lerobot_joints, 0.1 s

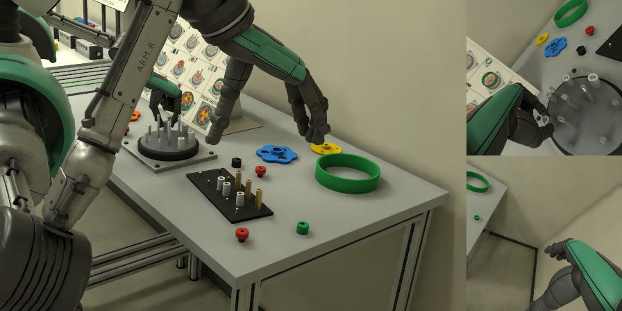R joints 20 81 45 116 92 -111 21, 343 -415 1213, 0 0 -100, 100 0 0, 96, tips 15 -12 123, 21 106 124, 4 106 125, -13 107 122, -28 104 102. L joints 55 106 -63 129 67 -39 36, 420 380 910, 3 1 -100, -100 6 -3, 4, tips 16 -33 124, 16 -58 126, 6 -45 63, -10 -42 56, -22 -42 51. Torso joints 236. Base. Camera 88 -1000 1469, 32 85 -41, 94 -32 7
{"right_j1.pos": 20.0, "right_j2.pos": 81.3, "right_j3.pos": 44.8, "right_j4.pos": 115.9, "right_j5.pos": 91.5, "right_j6.pos": -111.2, "right_j7.pos": 21.2, "right_grip.pos": 100, "right_thumb_x.pos": 14.9, "right_thumb_y.pos": -12.0, "right_thumb_z.pos": 123.1, "right_index_x.pos": 21.1, "right_index_y.pos": 105.6, "right_index_z.pos": 124.2, "right_middle_x.pos": 3.9, "right_middle_y.pos": 106.3, "right_middle_z.pos": 125.3, "right_ring_x.pos": -12.5, "right_ring_y.pos": 106.7, "right_ring_z.pos": 121.6, "right_little_x.pos": -28.2, "right_little_y.pos": 104.3, "right_little_z.pos": 102.2, "left_j1.pos": 55.3, "left_j2.pos": 106.2, "left_j3.pos": -62.6, "left_j4.pos": 129.1, "left_j5.pos": 66.9, "left_j6.pos": -38.6, "left_j7.pos": 35.5, "left_grip.pos": 4, "left_thumb_x.pos": 15.6, "left_thumb_y.pos": -33.0, "left_thumb_z.pos": 123.9, "left_index_x.pos": 16.2, "left_index_y.pos": -58.4, "left_index_z.pos": 125.7, "left_middle_x.pos": 6.5, "left_middle_y.pos": -45.2, "left_middle_z.pos": 62.8, "left_ring_x.pos": -10.1, "left_ring_y.pos": -42.1, "left_ring_z.pos": 56.2, "left_little_x.pos": -21.8, "left_little_y.pos": -41.6, "left_little_z.pos": 51.3, "t1.pos": 235.9, "forward.pos": 0.0, "left.pos": 0.0, "turn_left.pos": 0.0}

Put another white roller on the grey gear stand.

{"right_j1.pos": 20.0, "right_j2.pos": 81.3, "right_j3.pos": 44.8, "right_j4.pos": 115.9, "right_j5.pos": 91.5, "right_j6.pos": -111.3, "right_j7.pos": 21.1, "right_grip.pos": 100, "right_thumb_x.pos": 14.9, "right_thumb_y.pos": -12.0, "right_thumb_z.pos": 123.1, "right_index_x.pos": 21.1, "right_index_y.pos": 105.6, "right_index_z.pos": 124.3, "right_middle_x.pos": 3.9, "right_middle_y.pos": 106.3, "right_middle_z.pos": 125.3, "right_ring_x.pos": -12.6, "right_ring_y.pos": 106.7, "right_ring_z.pos": 121.6, "right_little_x.pos": -28.2, "right_little_y.pos": 104.3, "right_little_z.pos": 102.2, "left_j1.pos": 55.2, "left_j2.pos": 106.1, "left_j3.pos": -62.6, "left_j4.pos": 129.2, "left_j5.pos": 66.6, "left_j6.pos": -38.5, "left_j7.pos": 35.8, "left_grip.pos": 5, "left_thumb_x.pos": 15.4, "left_thumb_y.pos": -31.9, "left_thumb_z.pos": 123.9, "left_index_x.pos": 16.2, "left_index_y.pos": -59.6, "left_index_z.pos": 125.8, "left_middle_x.pos": 6.4, "left_middle_y.pos": -45.2, "left_middle_z.pos": 62.6, "left_ring_x.pos": -10.6, "left_ring_y.pos": -41.6, "left_ring_z.pos": 56.6, "left_little_x.pos": -21.1, "left_little_y.pos": -40.9, "left_little_z.pos": 52.1, "t1.pos": 235.9, "forward.pos": 0.0, "left.pos": -0.2, "turn_left.pos": 0.0}
